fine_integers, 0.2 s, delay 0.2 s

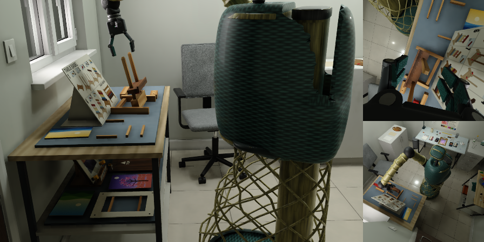R 730 -184 1094, -22 1 -98, 88 43 -19, 80. Base. Camera -242 1325 1347, 39 -86 -33, -92 -40 -2
73041,-18424,109368,-15734,-24915,1612,8035,0,0,0

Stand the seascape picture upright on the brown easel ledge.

70049,-7541,106612,-10733,-27701,587,8591,2,1,0
